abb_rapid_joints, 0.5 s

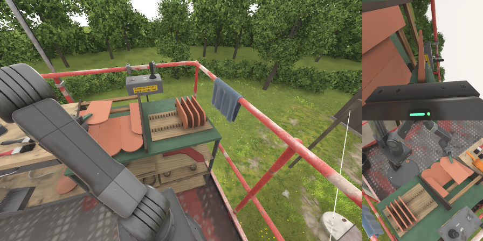R joints -33 46 80 82 -67 -138, 668 146 219, 83 -54 -13, 6 -16 99, 12. Torso joints 463. Base. Camera -93 -38 693, 67 -36 -65, -47 -88 0
MoveAbsJ [-33.3,46.3,80.1,82.0,-66.5,-137.5], vmax, fine, tool0;
g_MoveTo 11.9;
Set_torso [463.0];
Set_base [0.0,0.0,0.0];

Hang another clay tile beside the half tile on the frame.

MoveAbsJ [-36.3,52.5,75.6,80.3,-71.8,-142.5], vmax, fine, tool0;
g_MoveTo 0.0;
Set_base [0.0,-0.1,0.0];
